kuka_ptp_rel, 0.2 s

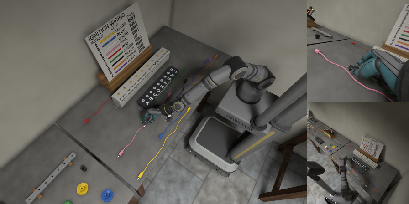R joints -52 50 2 84 52 -16 -6, 449 511 923, 8 55 -83, 97 16 20, 0, tips 13 30 104, 13 49 105, 5 37 54. Torso joints 578. Base. Camera 159 859 1873, 30 -43 -85, -81 -59 1

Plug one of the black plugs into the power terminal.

PTP_REL {A1 4.46, A2 -4.30, A3 1.83, A4 6.82, A5 -11.32, A6 -2.91, A7 1.05}
GRIP(0.0)
